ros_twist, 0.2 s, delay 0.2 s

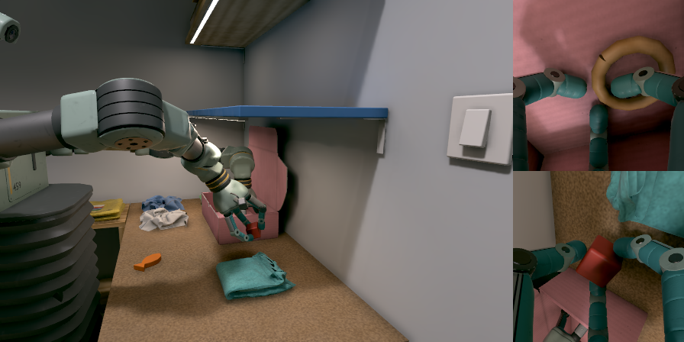R 641 -62 92, 56 8 -83, -79 34 -51, 31, tips 0 -21 145, 22 12 146, -21 11 146. L 662 163 3, 4 0 -100, 95 31 4, 25, tips 0 21 132, 17 -10 132, -18 -10 133. Base. Camera 463 -840 385, 23 96 -17, 97 -23 1

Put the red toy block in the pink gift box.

right_twist: {linear: {x: -0.002, y: 0.002, z: 0.002}, angular: {x: 0.00, y: 0.00, z: 0.00}}
right_gripper: {position: 0.015}
right_thumb: {thumb_x: 0.000, thumb_y: 0.000, thumb_z: 0.000}
right_index: {index_x: 0.000, index_y: 0.000, index_z: 0.000}
right_middle: {middle_x: 0.000, middle_y: 0.000, middle_z: 0.000}
left_twist: {linear: {x: -0.022, y: 0.022, z: 0.109}, angular: {x: -0.03, y: -0.63, z: 0.09}}
left_gripper: {position: 0.030}
left_thumb: {thumb_x: 0.000, thumb_y: 0.008, thumb_z: 0.000}
left_index: {index_x: 0.006, index_y: -0.002, index_z: 0.000}
left_middle: {middle_x: -0.006, middle_y: -0.002, middle_z: 0.000}
cmd_vel: {linear: {x: 0.000, y: 0.000}, angular: {z: 0.00}}
